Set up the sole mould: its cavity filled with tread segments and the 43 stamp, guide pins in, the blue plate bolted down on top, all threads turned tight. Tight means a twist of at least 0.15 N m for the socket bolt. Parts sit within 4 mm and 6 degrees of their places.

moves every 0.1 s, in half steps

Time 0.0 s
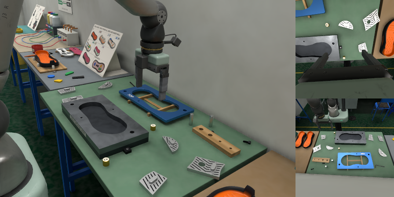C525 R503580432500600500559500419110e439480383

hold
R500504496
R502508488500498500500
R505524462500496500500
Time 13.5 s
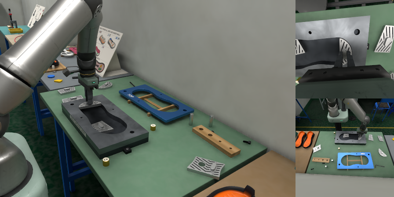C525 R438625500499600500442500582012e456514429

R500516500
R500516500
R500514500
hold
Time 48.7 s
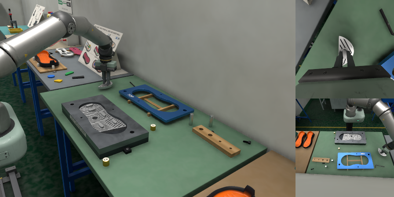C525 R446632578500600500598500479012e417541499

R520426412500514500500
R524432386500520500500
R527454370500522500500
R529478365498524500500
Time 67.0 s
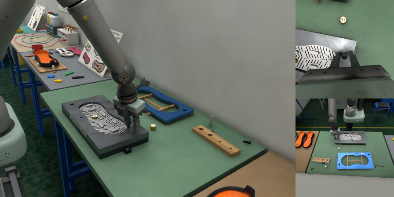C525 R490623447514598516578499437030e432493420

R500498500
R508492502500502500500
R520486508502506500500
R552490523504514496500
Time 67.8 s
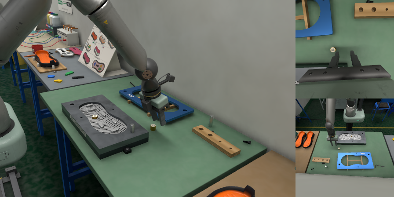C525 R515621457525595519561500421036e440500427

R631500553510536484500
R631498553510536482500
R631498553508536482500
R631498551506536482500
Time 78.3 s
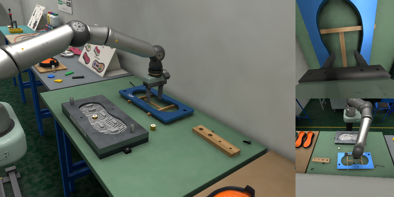C525 R512632526500600500421500439060e432548491

R500512500500498500522
R500506500
R500504500500500500500
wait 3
R500492500
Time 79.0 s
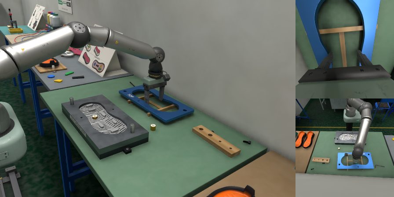C525 R512633526500600500421500438078e433548491

R498478500
R496442498
R494404496
R486398486e474436495
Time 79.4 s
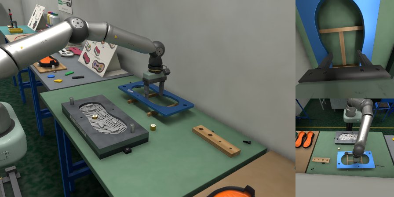C525 R511623526500600500421500439078e431542491

R475418473e462434499
R459448461500502500500
R445472447
R431486433500502500500
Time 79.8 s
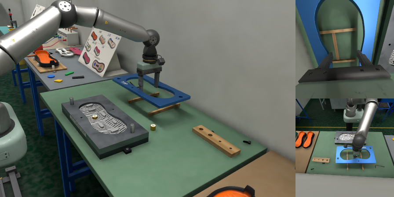C525 R503613517500600499421500439078e420528491

R423490424
R418490418502502500500e434424481
R416490418500504502500
R414490418500504502500
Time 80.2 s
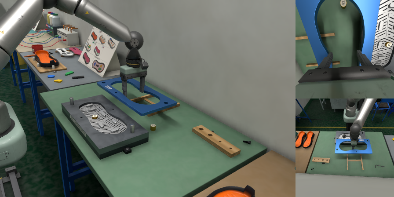C525 R487613502501600500420500440078e406511487

R416492416
R418492418500502502500
R422492422e455448457
R431492433500502502500e461456459
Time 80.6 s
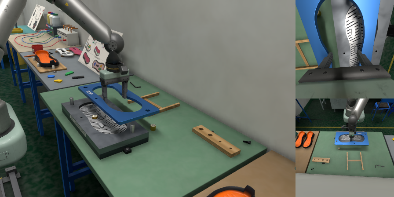C525 R467613482500600500419500441078e395498478

R441494443e471462461
R457500459e483474472
R471506471502502500500e490486484
R484506486e498494492
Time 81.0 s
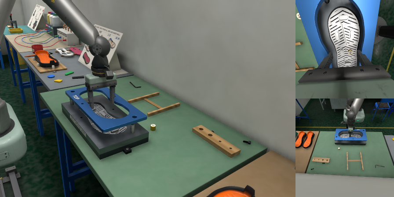C525 R457614473500600500418500442078e391493472

R494504492e502498496
Re502500498
hold
hold
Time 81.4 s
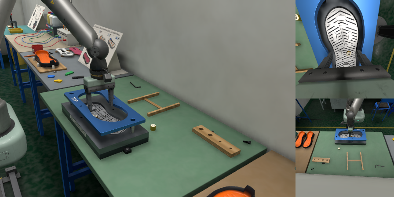C525 R456615472500600500418500443078e392493472

R496498502
R494504502
R496508500
R500510500500500500500
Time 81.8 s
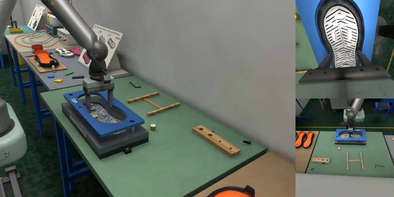C525 R455618472500600500418500443078e392494473

R500512500
R500512500
R500512500
R500510500
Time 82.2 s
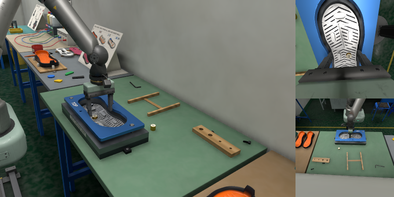C525 R456622472500600500418500443078e395496475

R500510498
R498508500
R498506500
R500504500
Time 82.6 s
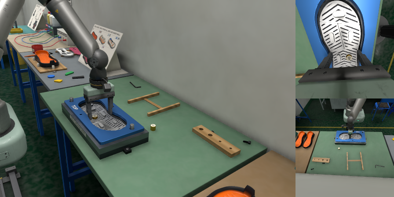C525 R455625472500600500418500443078e397498477

R500502500
R500502500
hold
hold
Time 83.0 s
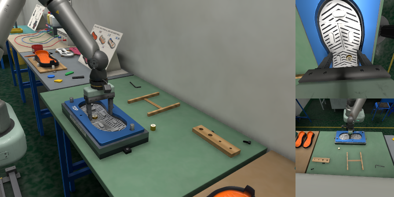C525 R456626472500600500418500443078e398498477

R500502500500500500490
R500502500500500500490
R500502500500500500492
hold
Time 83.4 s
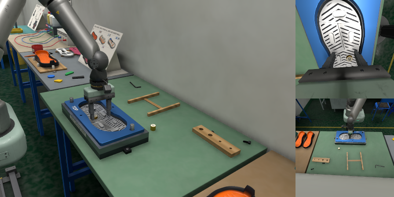C525 R456626472500600500418500443061e398498477

R498498500
R498488500
R500476500
R500452500
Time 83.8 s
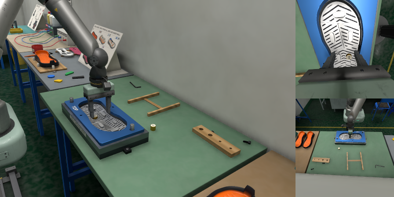C525 R455622472500600500418500443061e396497476

R500434500
R500444498
R500468500
R500486500
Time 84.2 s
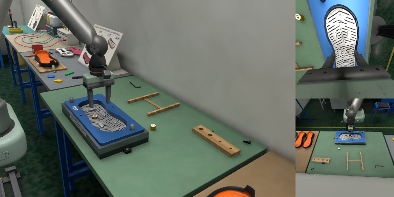C525 R455612472500600500418500443061e390491470

hold
hold
hold
B500499500
B500493500
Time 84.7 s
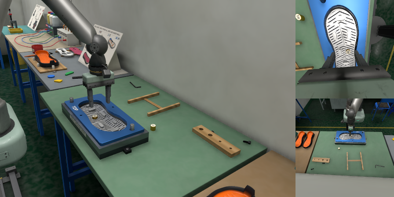C525 R455612472500600500418500443061e390491470

B500482500
B499469500
B499457500
B499448500
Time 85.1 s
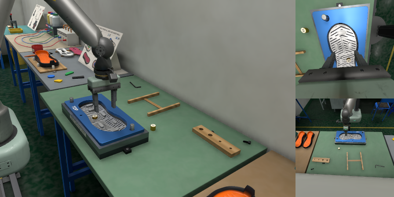C525 R464612460500600500418500443061e397491460

B498442500
B499438500
B499437500
B498440500
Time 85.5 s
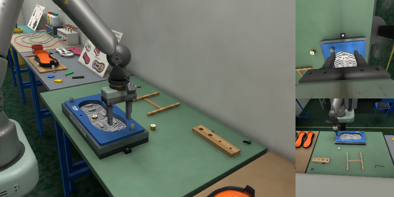C525 R480612437500600500418500443061e412491438

B499445500
B499453500
B499462500
B499473500
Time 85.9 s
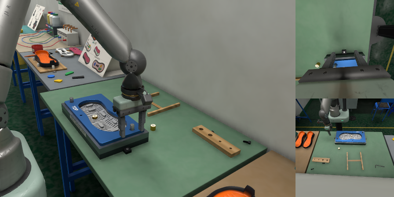C525 R491612421500600500418500443061e424491420

B499486500
hold
hold
hold
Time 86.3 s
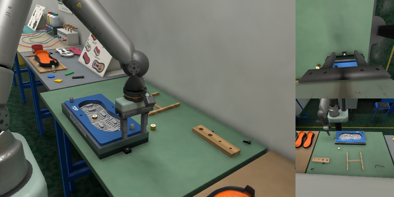C525 R492612419500600500418500443061e426491417

hold
hold
R508500504500496500500
R522500512498488500500
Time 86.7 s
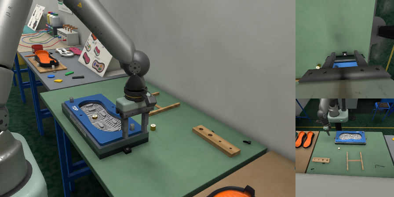C525 R493612420500600500420500441061e427491418

R551500529496472498500
R581500544496454496483
R607500556496442494500
R621500564496434492500
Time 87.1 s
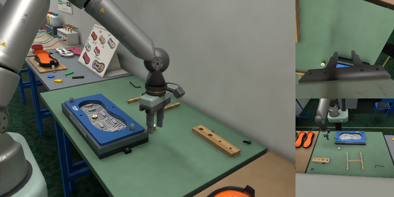C525 R512612430504600497446499416044e436498423

R625500568496432490500e569552527
R627500571498432490500e574556521
R627504571500430490500e580558510
R627512571500430490500
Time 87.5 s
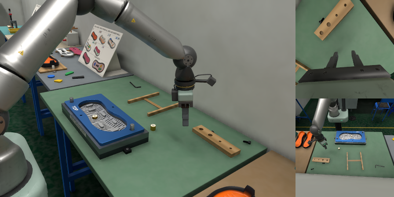C525 R540613445512599499496500400044e453510428

R625536572502432490500
R625558572504432488500
R613568564504438490500
R595564556504448492500
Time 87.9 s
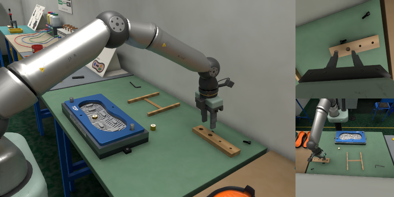C525 R563623459516599506539500408044e474531426

R563544537504464494500
R534522519504482496500
R512504510502492496500
hold
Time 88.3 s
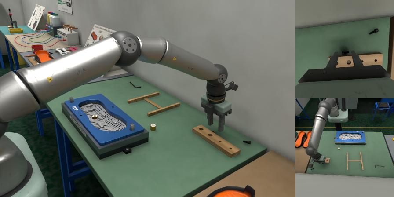C525 R572629464517598511555500416044e483544424

hold
hold
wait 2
R500500502
hold
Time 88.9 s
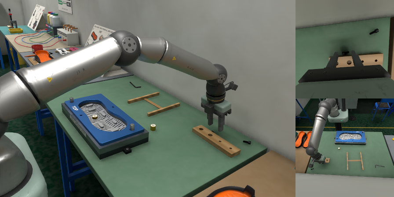C525 R572629464518598511555500416044e483544424

R500500502
hold
hold
R500514496
R502526494
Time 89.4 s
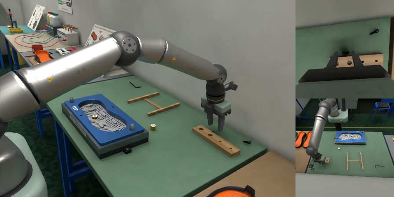C525 R572630464518598511555500416044e483544424

R502530496
R500528500502500500500
R500520500
R502512500
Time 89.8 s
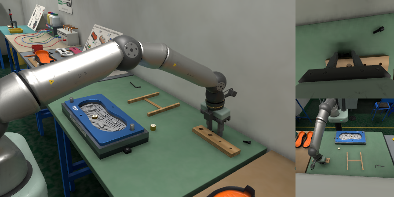C525 R572636464518598512555500416044e484547424

R500506500
hold
hold
R500500502500500500460
